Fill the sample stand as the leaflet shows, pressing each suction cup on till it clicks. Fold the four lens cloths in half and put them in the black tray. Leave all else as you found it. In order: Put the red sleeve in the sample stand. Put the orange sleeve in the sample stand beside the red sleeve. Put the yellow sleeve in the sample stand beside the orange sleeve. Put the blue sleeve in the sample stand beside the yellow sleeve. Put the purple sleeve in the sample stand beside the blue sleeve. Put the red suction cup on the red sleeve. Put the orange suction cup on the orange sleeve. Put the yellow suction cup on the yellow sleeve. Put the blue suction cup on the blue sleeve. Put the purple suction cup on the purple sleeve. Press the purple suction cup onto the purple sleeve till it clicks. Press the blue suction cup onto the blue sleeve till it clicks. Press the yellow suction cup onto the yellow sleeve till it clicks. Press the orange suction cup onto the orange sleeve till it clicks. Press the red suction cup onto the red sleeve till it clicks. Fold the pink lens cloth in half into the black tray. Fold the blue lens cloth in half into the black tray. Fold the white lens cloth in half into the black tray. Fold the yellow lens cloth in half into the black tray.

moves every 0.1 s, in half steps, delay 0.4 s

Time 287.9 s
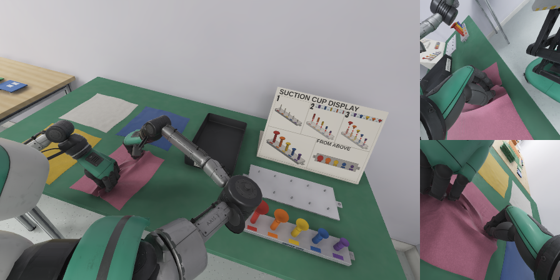C542 R446648388503599510406499534000t515552623i523554627m504546625r488547622l472549609e530609321 L428649349501600500406501533000t516457623i520443623m505449625r488448622l472446610e340634324

hold
Lr500501500
L502504499t504465479i498516493l500501500
Lr500501500
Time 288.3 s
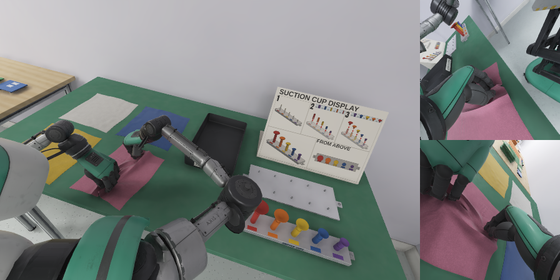C542 R446648387503599510406499534000t514553622i522554627m504546625r488547622l472549609e530609321 L428649349501600500406501533000t517457623i522442624m505449625r488448622l472447610e340634324

Li499517493
hold
Lm503509495
hold
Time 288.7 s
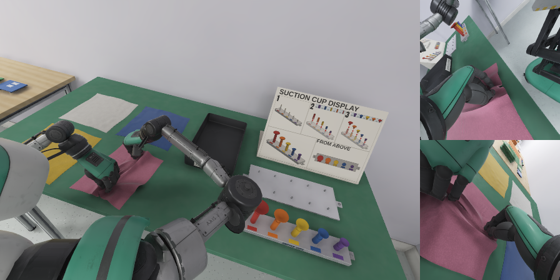C542 R446648387503599510406499534000t515553622i523554627m504546625r488547622l472549609e530609321 L428649349501600500406501533000t516456623i521442624m502453624r488449622l472447610e340634324

Lr500501500l500501500
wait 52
R502500499
R504498499t506533479i496473487
R504488499t504518490i498488495m500502499r499509501l498508502
R502478499498500501500t501486501i499508499m499519501r499519502l497520502
R500474500494500502500t500462503i498525499m499534503r499531501l500532500
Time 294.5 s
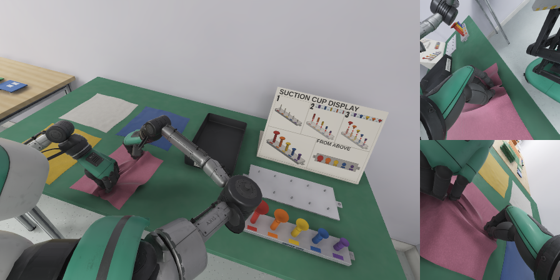C542 R446648387503599510406499534000t515553622i523554627m504546625r488547622l472549609e530609321 L428649349501600500406501533000t516455623i522441624m503454624r487450622l472449610e340634324

R500480500489500504500t500458503i499521499m499534502r500526499
R500488500487502505500i499518499m501518499r501516498
R500494500487502505500t500488499m501506498l502506499
R500496500l501503499
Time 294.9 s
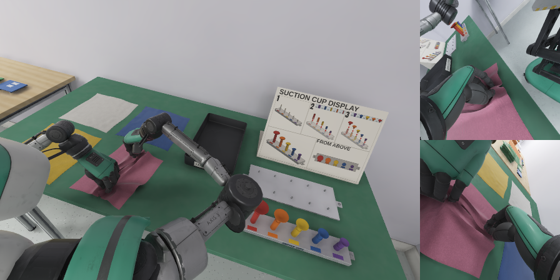C542 R447645387503600509406500534000t515550622i523559626m504555625r487561624l469563612e530609321 L429649349501600500406501533000t516455623i522441624m503454624r488450622l472449610e340634324

hold
hold
hold
hold
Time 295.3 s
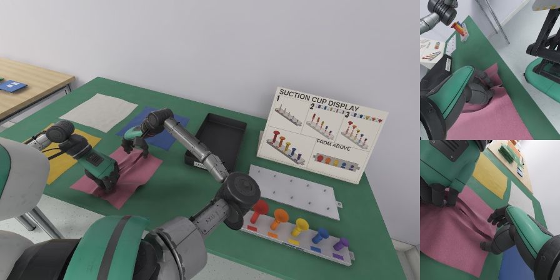C542 R446643387500600500406500535055t515512624i521581625m504582626r487582622l472584610e529608323 L429649349501600500406501533000t516455623i522441624m503454624r488450622l472449610e340634324

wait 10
R500504500
R499508498
R497514497
R496518495
R496516495
R497512497
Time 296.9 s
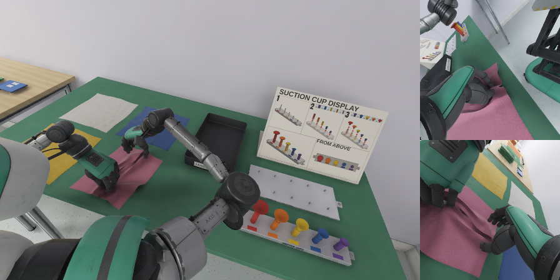C542 R446643387500600500406500535056t515511624i521582625m504582625r487583622l472585609e528608323 L429649349501600500406501533000t516455623i522441624m503454624r488450622l472449610e340634324

hold
hold
hold
R500502500
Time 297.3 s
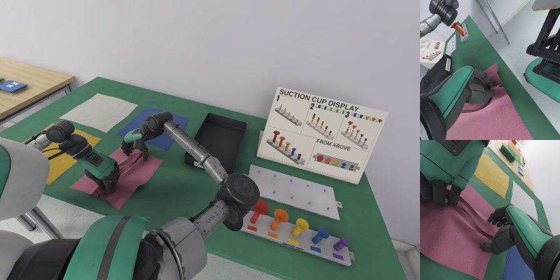C542 R446646386500600500406500535056t515511624i521582625m504582625r487583622l472585609e529609322 L429649349501600499406501533000t516455623i522441624m503454624r488450622l472449610e340634324

R500506500
R500508500
R500508500
R500508500
R500510500
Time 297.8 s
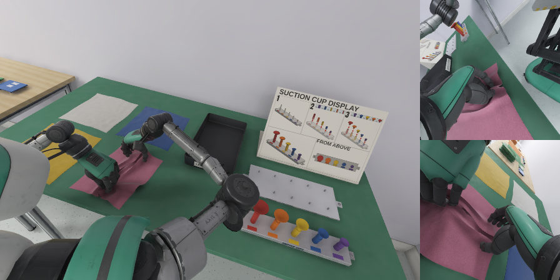C542 R445647386500600500406500535056t515511624i521582625m504582625r487583622l472585609e528610322 L429649349501600500406501533000t516455623i522441624m503454624r488450622l472449610e340634324

R502510499498500501500
R502510499
Rt500506500i500495500m500495500r500495500l500495500
hold
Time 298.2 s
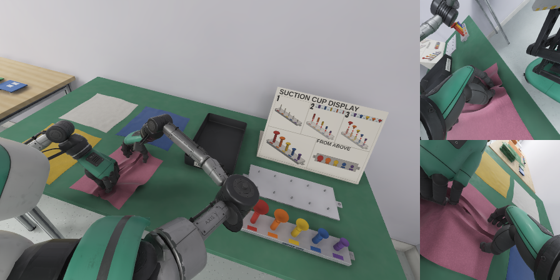C542 R445649386500600500406500535056t515511624i521582625m504582625r487583622l472585609e528610322 L429649349501600500406501533000t516455623i522441624m503454624r488450622l472449610e340634324

Ri500495500r500495500l500495500
Rt500501500i500495500m500499500r500495500l500495500
Ri500495500m500501500r500495500l500495500
Ri500495500r500494500l500495500
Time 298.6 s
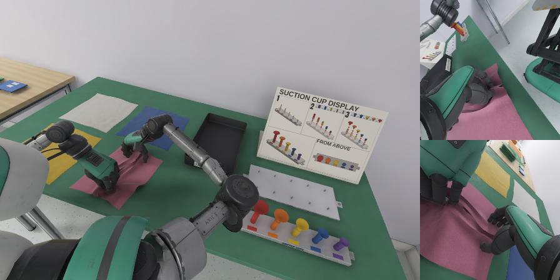C542 R445649386500600500406500535055t515511624i521581625m504582625r487581622l472583609e528610322 L428649349501600500406501533000t516455623i522441624m503454624r488450622l472449610e340634324

Ri500494500r500494500l500495500
Rr500494500l500495500
R502508499t500502500i500498499m500499500r500501500l500501500
Rt501518498i500490498m500495499
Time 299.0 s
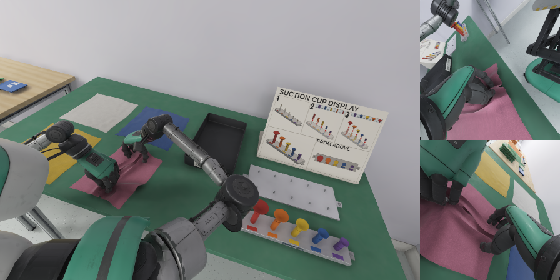C542 R445649386499600500406500535052t515511624i521576626m504581625r488574622l472576609e528610322 L428649349501600500406501533000t516455623i522441624m503454624r488450622l472449610e340634324

R502510499t502534493i499482495m500491498
Rt504545486i499478493m500488497l501500500
Rt504539486i499482495m500488498r500496500l500495500
Rt502519492i500487497m500488499r500492500l500492500
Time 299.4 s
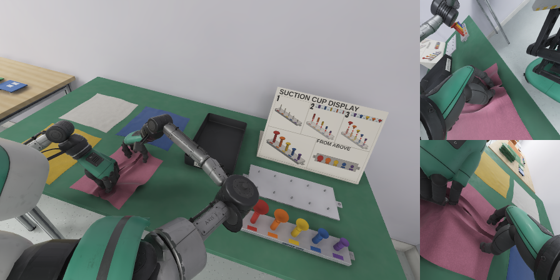C542 R445649386499600500406499535053t515510624i521575626m504581625r488568622l472571609e528611322 L428649349501600500406501533000t516455623i522441624m503454624r488450622l472449610e340634324

R502506499t502515493i500484495m500490499r500492500l500492500
R502508499t503518492i500481494m500492499r500492500l500492500
R501510497t503519491i499480493m500493499r500493500l500493500
Rt502520490i498479492m500494499
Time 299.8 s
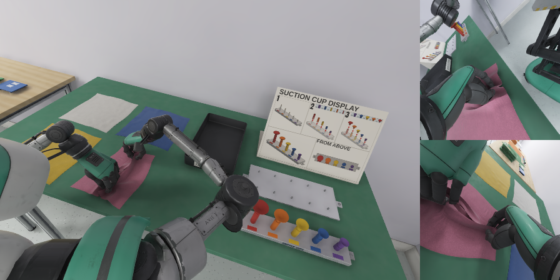C542 R445649386499600500406499535005t517544617i520559622m504570623r487571622l472572609e528611322 L428649349501600499406501533000t516455623i522441624m503454624r488450622l472449610e340634324

Rt502522488i496478491m501494499r500495499l501495500
R503512501500500500500t503523488i498477491
Rm501495499r500497500l500497500
R502512499500500500500t504525487i500475490m500494498r500497500l500497500
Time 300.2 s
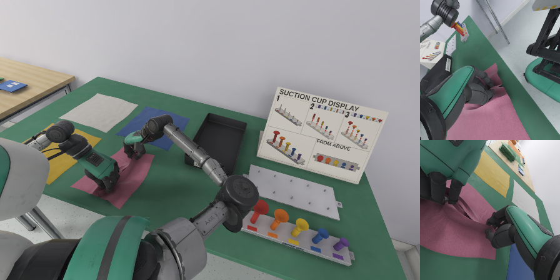C542 R445649387499600500406499535000t518545619i524557624m504559622r487560622l472562609e528611322 L429649349501600500406501533000t516455623i522441624m503454624r488450622l472449610e340634324

R501512496500500500500t503526486i498475489m500493498r500497500l500497500
R501512497i498474488r500497500l500497500
R502512499498500501500t504528485i498473488m501492497r500497500
R502510499499500503500l500498500
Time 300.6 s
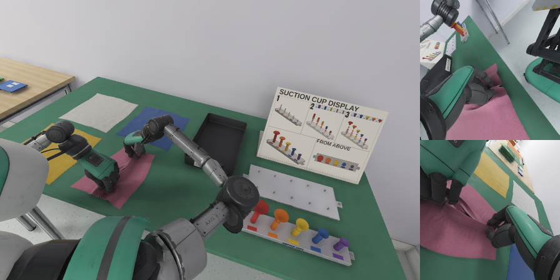C542 R445649386498600501406498535000t517544620i521557625m505557623r487555621l473557609e529611322 L429649349501600500406501533000t516455623i522441624m503454624r488450622l472449610e340634324

hold
Rt503529483i497472487m500491496r500498500l500498500
R500512500500498500500t503530483
R500510500501498502500i497471487
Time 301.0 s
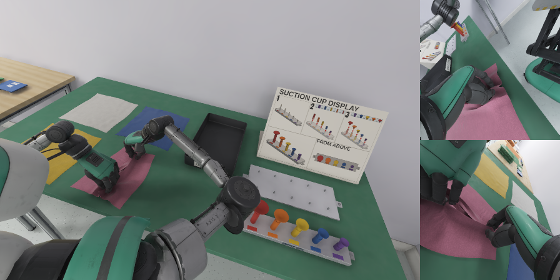C542 R445649386497600501406497535000t516544620i521557626m504556624r487551622l472553609e529611321 L429649349501600500406501533000t516455623i522441624m503454624r488450622l472449610e340634324

Ri497471487r500499500l500499500
Rt504531482m501491496
Ri497470486r500499500
Rl501499500
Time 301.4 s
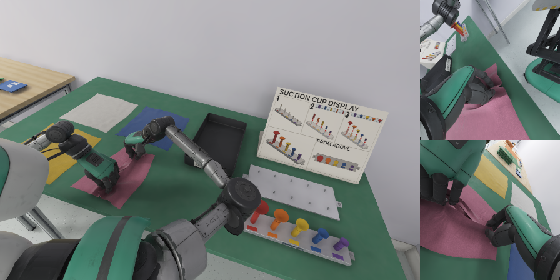C542 R445648386495600501406495535000t516544621i521557627m504555624r487549622l472551609e530611321 L429649349501600500406501533000t516455623i522441624m503454624r488450622l472449610e340634324

Rr500499500
Rt504532481m500491496
R504512499
Ri496470486
Rt504533481
hold
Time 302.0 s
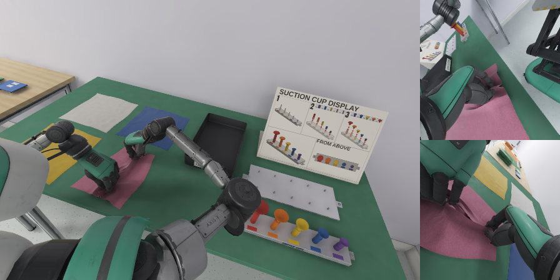C542 R445648386494600502406494534000t517543622i522556627m504554624r487547622l473549609e530611320 L429649349501600500406501533000t516455623i522441624m503454624r488450622l472449610e340634324

Ri496469485m502492496
R502510499 L500502500
R502506499t504533480 L500498500
R502498499 L500490500
R500488500499498496500 L502480499t504465479i498519493m503510495r500501500l500501500
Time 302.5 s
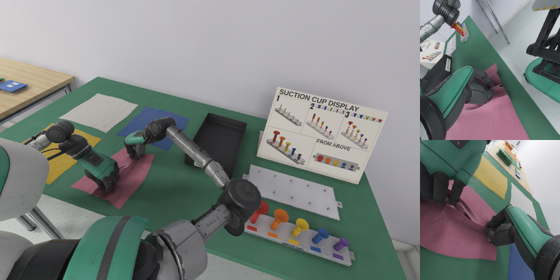C542 R445648386494600502406494534000t517544622i522556627m503552624r487547622l473549609e530611320 L429649349501600500406501533000t516455623i522441624m503454624r488450622l472449610e340634324

R500480500 L502474499501500502500
R498472501499496498500 L501472497i497520492r500501500
R498466501499496498500 L501466497501498502500t504465478r500501500l501501500
R496458501499498496500 L503458497
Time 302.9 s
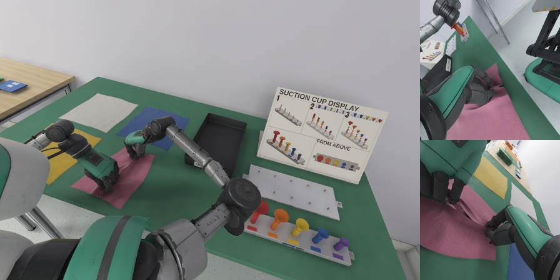C542 R445648386495600501406495534000t517544622i522556627m505552624r487547622l473549609e530611320 L428648349501600499406501533000t516455623i522441624m503454624r488450622l472449610e340634324

R497452503 L503452497
R496446501499500496500 L504446499i502522491
R494444502 L504442499
R494442502499500496500 L506442498
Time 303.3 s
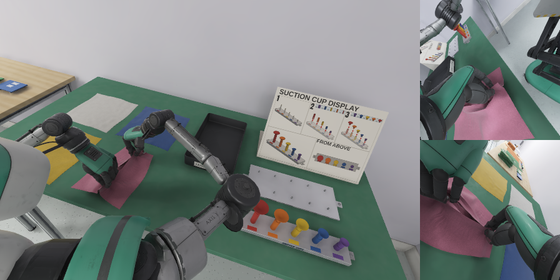C542 R445642386497600501405497532000t517544622i522556627m505552624r487547622l473549609e529610322 L429641349500600500405500532000t516454623i518440625m503454625r487451622l472450610e341631327

R495444504 L506442498
R495444504499500498500e488472515 L504444499
R497454503499500498500 L503452497r500501500
R498468501 L501468497
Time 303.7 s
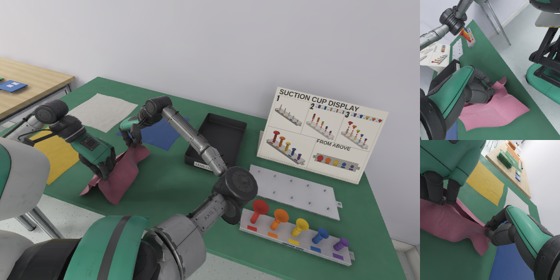C542 R444631387499600500405499532000t517544622i522556627m505552624r487547622l473549609e527606325 L430630349500600500405500532000t517453623i520439625m503455624r487452622l473450610e344626330

R498482501 L501480497
hold
R500498500
hold
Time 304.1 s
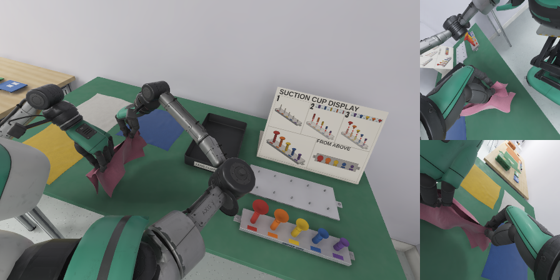C542 R443620387500600499405501532000t517544622i522556627m505552624r487547622l473549609e524601328 L430619348500600500405500532000t518453623i520439625m503456624r487452622l473450610e347621334

L500500500
hold
hold
hold
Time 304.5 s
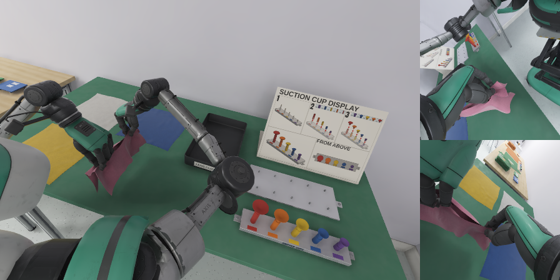C542 R443619387500600499405501532000t517544622i522556627m505552624r487547622l473549609e523600329 L431618348500600500405500532000t518453623i520439625m503456624r487453622l473450610e348619335

hold
hold
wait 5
B504495500
B511486500
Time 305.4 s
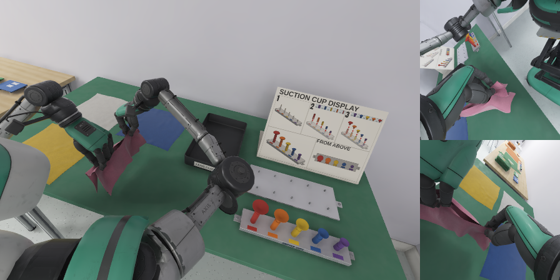C542 R443619387500600499405501532000t517544622i522556627m505552624r487547622l473549609e523600329 L431618348500600500405500532000t518453623i520439625m503456624r487453622l473450610e348619335

R503502503500500500500 B519476500
B525468500
B530462500
B533459501
B534458501
B532460500
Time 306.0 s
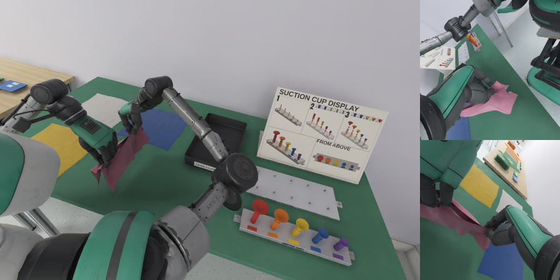C542 R447618391501600500405501532000t517544622i522556627m505552624r487547622l473549609e528600333 L435618352500600500405500532000t518453623i520439625m503456624r487453622l473450610e353619339

B528465500
B522472500
B515480500
B507490500
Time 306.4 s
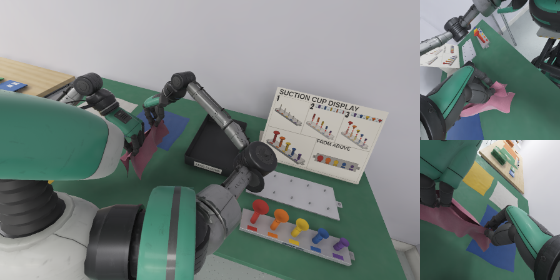C542 R464619405501600499405501532000t517544622i522556627m505552624r487547622l473549609e544600347 L451618366500600500405500532000t518453623i520439625m503456624r487453622l473450610e369619353

hold
hold
hold
R503500501
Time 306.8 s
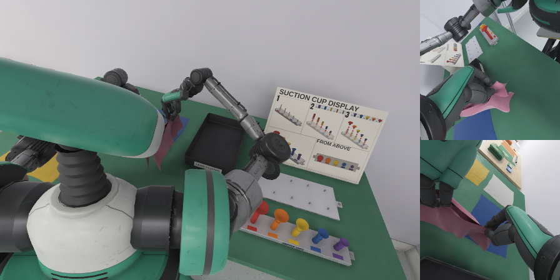C542 R476619416500600499405501532000t517544622i522556627m505552624r487547622l473549609e556600357 L464618377499600500405499532000t518453623i520439625m503456624r487453622l473450610e380619363

hold
hold
hold
hold
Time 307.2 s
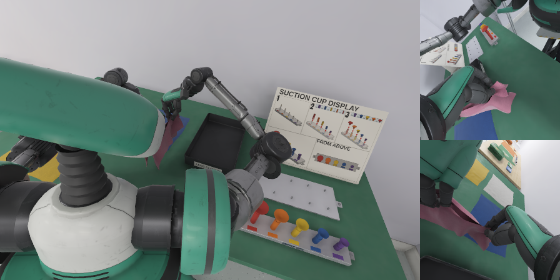C542 R476619415501600500405501532000t517544622i522556627m505552624r487547622l473549609e557600357 L463618376500600500405500532000t518453623i520439625m503456624r487453622l473450610e381619363

hold
hold
hold
hold
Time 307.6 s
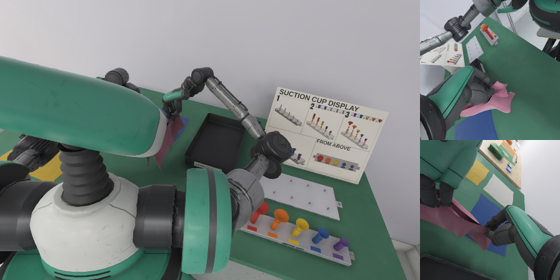C542 R476619416501600499405501532000t517544622i522556627m505552624r487547622l473549609e557600357 L464618376500600500405500532000t518453623i520439625m503456624r487453622l473450610e381619363

hold
hold
hold
hold
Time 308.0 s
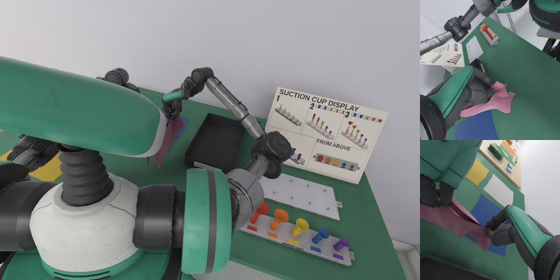C542 R477619416501600499405501532000t517544622i522556627m505552624r487547622l473549609e557600357 L464618376500600500405500532000t518453623i520439625m503456624r487453622l473450610e381619363

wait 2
R505500509502500499500 L505500509502500499500
R512500521506500498500 L510502522504500499500
R520500540512500498500 L520504540508500497500
R528500556518500496500 L528504556511500496500
R534502566520500495500 L534504566515500495500
R535502570520500495500 L535506570516500497500
